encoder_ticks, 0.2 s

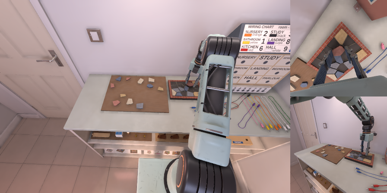R joints 14 62 -5 60 5 59 13, 653 -187 60, 0 0 -100, -54 -84 0, 47. Torso joints 436. Base. Camera -4 137 706, 62 2 -78, 3 -100 0
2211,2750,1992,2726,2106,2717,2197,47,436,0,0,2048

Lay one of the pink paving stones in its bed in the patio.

2211,2753,1992,2733,2106,2706,2196,43,436,0,0,2048
